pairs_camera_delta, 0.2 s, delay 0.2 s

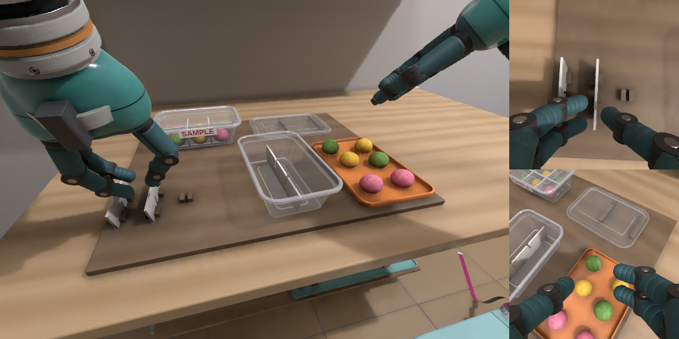R 197 -116 310, -47 38 79, 65 -45 61, 37, tips 0 -27 146, 12 26 147, -12 26 147. L -140 11 254, -8 57 82, 97 -13 19, 12, tips 0 15 146, 12 -14 147, -12 -14 146. Base. Head -14 36. Camera 232, 0 -81 -59

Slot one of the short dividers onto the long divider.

R: position x=+0 y=+0 z=+0 grip=+1 thumb thumb_x=+0 thumb_y=+0 thumb_z=+0 index index_x=+0 index_y=+1 index_z=+0 middle middle_x=+0 middle_y=+1 middle_z=+0 | L: position x=+0 y=+5 z=+4 rotation rx=-0.1 ry=-0.1 rz=+0.0 grip=+1 thumb thumb_x=+0 thumb_y=-1 thumb_z=+0 index index_x=+0 index_y=+0 index_z=+0 middle middle_x=+0 middle_y=+0 middle_z=+0 | base forward=+0 left=+0 turn_left=+0.0 | head pan=+0.0 tilt=-0.1
